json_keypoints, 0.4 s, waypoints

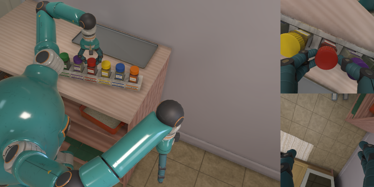R 510 -252 1150, 0 0 -100, 0 100 0, 126, tips 0 -75 146, 12 74 147, -12 74 147. L 256 360 994, 1 0 -100, -100 -9 -1, 36, tips 0 26 145, 12 -27 147, -12 -26 146. Base. Camera 361 -663 1947, 10 64 -76, 99 -6 8
{"right": {"points": [509.9, -252.0, 1270.3, 509.8, -325.0, 1150.3, 509.9, -178.9, 1150.4], "thumb": [0.0, -74.9, 145.6], "index": [11.5, 73.6, 146.7], "middle": [-11.5, 73.6, 146.7]}, "left": {"points": [255.1, 359.5, 1113.6, 228.4, 357.2, 993.3, 283.7, 362.2, 993.8], "thumb": [0.0, 26.1, 145.1], "index": [11.5, -27.1, 146.5], "middle": [-11.5, -26.0, 146.5]}, "base": [0.0, 0.0, 0.000]}

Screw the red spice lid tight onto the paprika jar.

{"right": {"points": [509.6, -252.1, 1270.1, 509.5, -325.1, 1150.0, 509.6, -179.0, 1150.1]}, "left": {"points": [255.0, 359.2, 1114.9, 226.2, 356.1, 994.7, 285.3, 362.6, 995.1], "thumb": [0.0, 28.7, 145.1], "index": [11.5, -29.6, 146.5], "middle": [-11.5, -28.7, 146.5]}, "base": [-0.1, 0.1, 0.000]}
